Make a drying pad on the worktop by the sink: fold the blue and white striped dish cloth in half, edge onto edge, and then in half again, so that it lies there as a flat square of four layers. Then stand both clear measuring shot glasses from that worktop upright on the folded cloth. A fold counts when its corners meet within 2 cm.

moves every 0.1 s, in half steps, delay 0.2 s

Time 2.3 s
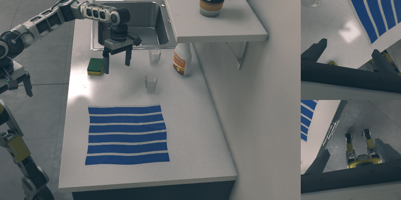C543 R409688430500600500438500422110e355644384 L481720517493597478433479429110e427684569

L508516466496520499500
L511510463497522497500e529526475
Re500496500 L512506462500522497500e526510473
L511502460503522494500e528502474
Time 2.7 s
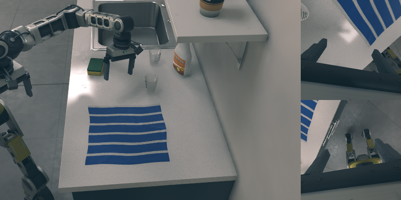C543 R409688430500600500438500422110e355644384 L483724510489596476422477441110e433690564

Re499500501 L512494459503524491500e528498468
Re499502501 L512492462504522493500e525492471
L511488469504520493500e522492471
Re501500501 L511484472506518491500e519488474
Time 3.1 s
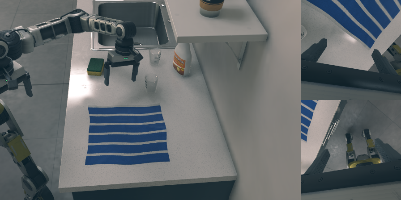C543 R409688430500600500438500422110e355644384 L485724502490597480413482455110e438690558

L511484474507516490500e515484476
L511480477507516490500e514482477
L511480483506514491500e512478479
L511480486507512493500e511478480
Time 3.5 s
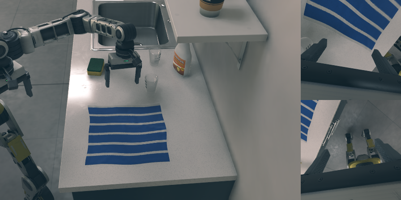C543 R409688430500600500438500422110e355644384 L488720496494599486407490466110e442686553

L510480487507510493500e508480483
L507484490506508491500
L506486494504508493500
L504488496504506496500
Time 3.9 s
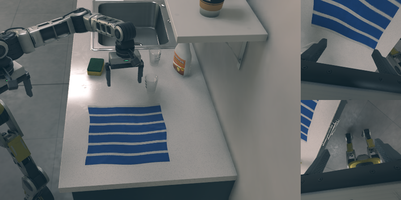C543 R409688430500600500438500422110e355644384 L490716493499600491404497473110e444682549

L504490496503504497500e501488496
L503494497503502497500
hold
hold
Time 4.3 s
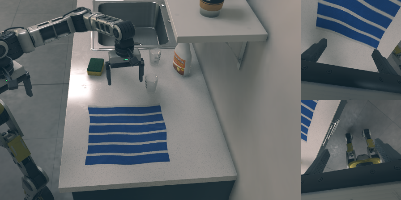C543 R409688430500600500438500422110e355644384 L491713492502600493403500476110e445680548

hold
hold
L527522501497500500460
L558546500493500499460
L576560499490500499460
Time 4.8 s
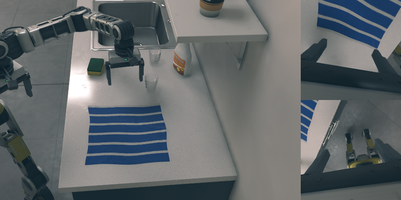C543 R409688430500600500438500422110e355644384 L493715493502600493403500476097e445681547

L583564497491500497460
L588568498491500497500
L588568498490500496500
L579566499490500496500
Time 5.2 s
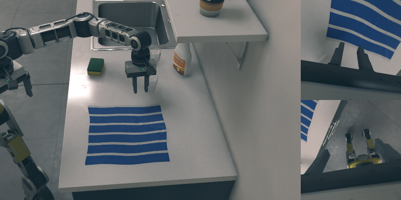C543 R409688430500600500438500422110e355644384 L511729493502599486403499476030e449684539

L572564497490500496500
L552568498
L525574500
L510564501
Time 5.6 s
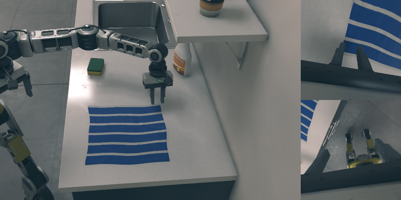C543 R409688430500600500438500422110e355644384 L525744492504598480403499477030e454690524

L504544501
L501522499
hold
L501514499
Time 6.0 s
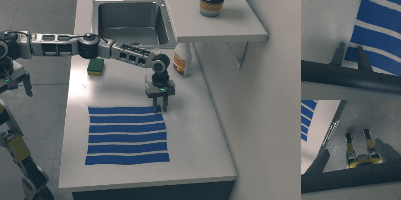C543 R409688430500600500438500422110e355644384 L526752493505598479403500476029e454694521

hold
hold
L501510499
L501506499
L501504499
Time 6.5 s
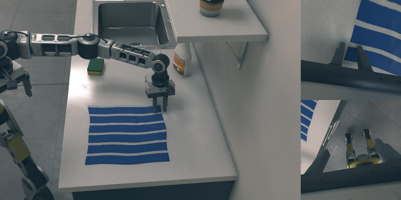C543 R409688430500600500438500422110e355644384 L526752493505598480403500476030e454694521

hold
hold
L500506500500500500470
hold
hold
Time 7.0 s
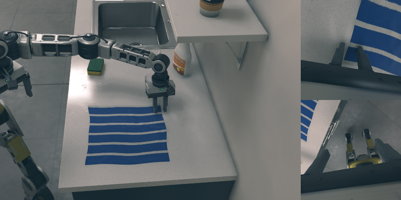C543 R409688430500600500438500422110e355644384 L527752493505598480403500477028e454694521

L499500501
L484474499503500500500e495478537
L469446498503502500500
L452426498503502500500
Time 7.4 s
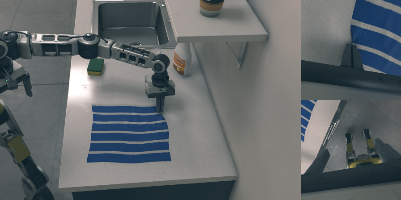C543 R409688430500600500438500422110e355644384 L526752493504598480403500477002e454692525

L445420497503502500500
L441422495504504501500
L438424495506504503500
L433428497507504504500
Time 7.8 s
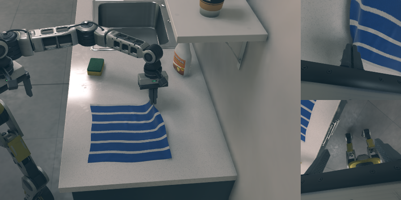C543 R409688430500600500438500422110e355644384 L516736492505598483402501478002e450686538

L429430496507506504500
L425438494507506501500
L419452494509506503500
L416488494509506503500e484494529
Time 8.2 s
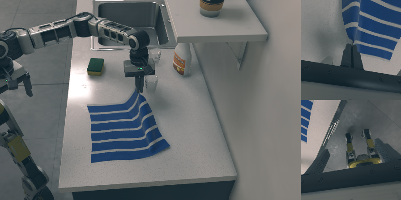C543 R409688430500600500438500422110e355644384 L501720491503599487402501482002e446682545

L419522494506504503500
L435540495503504503500
L455542498503502503500
L476528499
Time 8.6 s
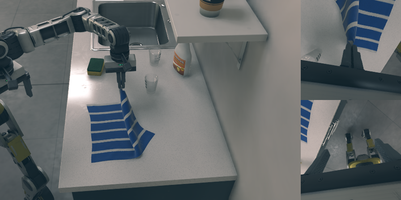C543 R409688430500600500438500422110e355644384 L483720489502600492401501485002e443683552

L493510499501502501500
hold
L500500500500500500500
hold
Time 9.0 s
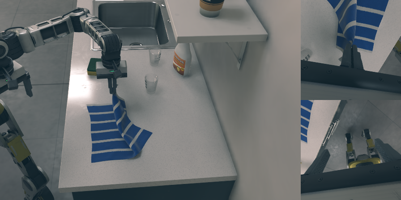C543 R409688430500600500438500422110e355644384 L479725489501600494401500486002e442684553

hold
hold
L475500503504496501500
L448506505509490503500
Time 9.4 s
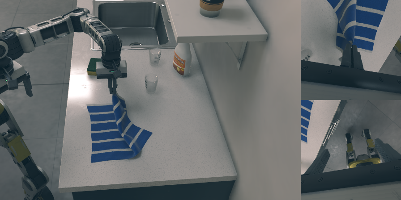C543 R409688430500600500438500422110e355644384 L479725489501600494401500486002e442684553

L442532505507490501500
L449562504504494501500
L458574504504496501500
L462570502
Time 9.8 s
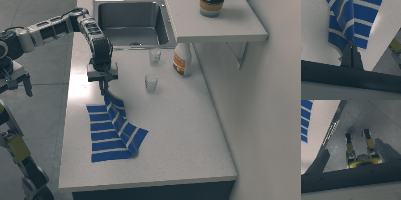C543 R409688430500600500438500422110e355644384 L469729490501600498402500480002e440685555

L468562502
L473556502
L479550502
L482542502
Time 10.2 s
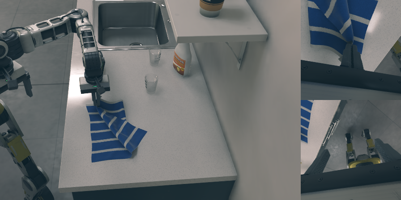C543 R409688430500600500438500422110e355644384 L460746490500600500402500479002e438689559

L489524500
hold
hold
L500500500
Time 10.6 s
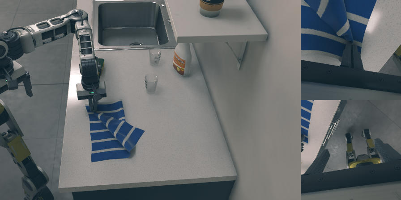C543 R409688430500600500438500422110e355644384 L458751491500600500402500479002e437690560

L500500500500500500529
hold
L500498500
hold
L497496500
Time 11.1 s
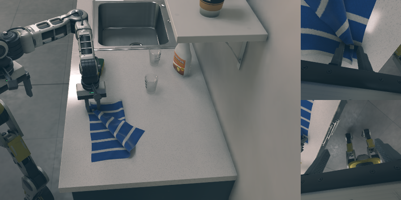C543 R409688430500600500438500422110e355644384 L458751491500600500402500479031e437690560

L483498497
L467500494
L459504491
L462506491
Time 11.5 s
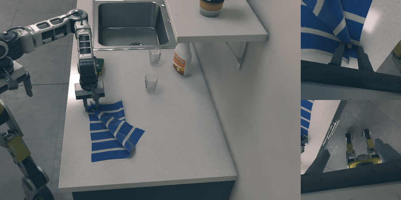C543 R409688430500600500438500422110e355644384 L454751490500600500402500479031e437690560

L476508493
L491508497
hold
L500496500
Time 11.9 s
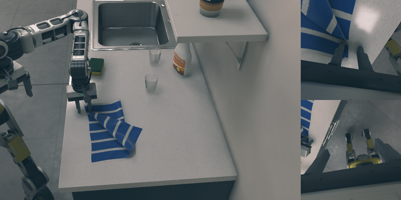C543 R409688430500600500438500422110e355644384 L449752488501600500402500479031e437690559

L501468499
L504442493500496500500
L512446476500480500500e518484476
L526466456501462501500e532480456
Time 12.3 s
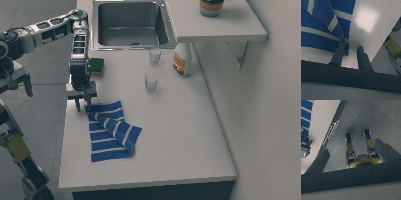C543 R409688430500600500438500422110e355644384 L449746488501600500402500478031e437689559

L536486437501450501500
L541498426500442500500
L542502421500438500500
L544500423499438499500
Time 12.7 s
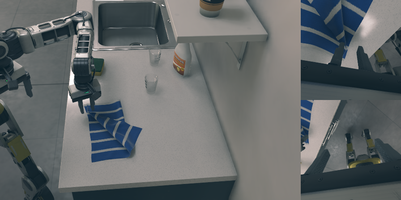C543 R409688430500600500438500422110e355644384 L456741475500600500416500445031e446686546

L544500423499438499500
L544500423499438499500
L544502423500438500500e518490418
L544502423500438500500
